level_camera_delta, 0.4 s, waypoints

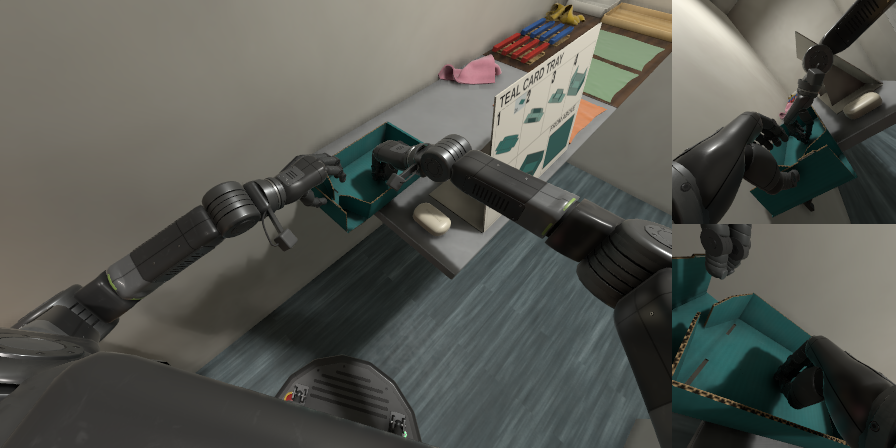R 101 521 502, -14 97 21, -57 -25 78, 0, tips 10 44 119, 21 48 125, 3 52 125, -13 51 122, -27 53 109. L -18 444 391, 43 81 41, -59 59 -55, 47, tips 15 -16 124, 21 -78 126, 4 -78 125, -13 -78 121, -27 -81 109. Base. Head 14 52. Camera 1336, -1 83 56, 100 2 0

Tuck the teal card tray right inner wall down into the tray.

R500508497498500499500t499500500i501501500m500499501r500501500l500500500 L468505470512500487503t500501500i500498499m500498500r500498500l500499500 B500500500
